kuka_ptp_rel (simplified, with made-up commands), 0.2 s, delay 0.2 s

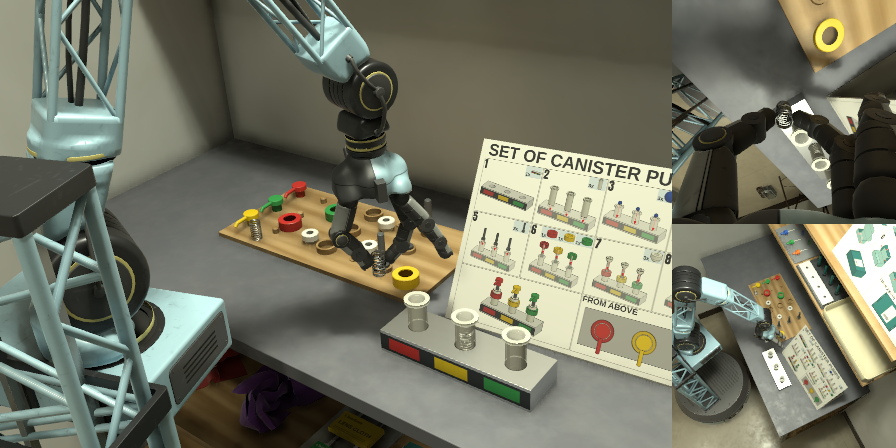R joints 39 10 2 136 -1 33 17, 401 -262 993, 1 -2 -100, 59 -80 2, 17, tips 0 -21 175, 30 102 174, 0 19 177, -30 100 175. Torso joints 503. Camera -602 -660 1637, 80 37 -48, 37 -92 -10

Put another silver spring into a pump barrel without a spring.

PTP_REL {A1 1.49, A2 0.39, A3 -1.01, A4 -0.97, A5 0.38, A6 0.55, A7 -1.77}
GRIP(2.4)
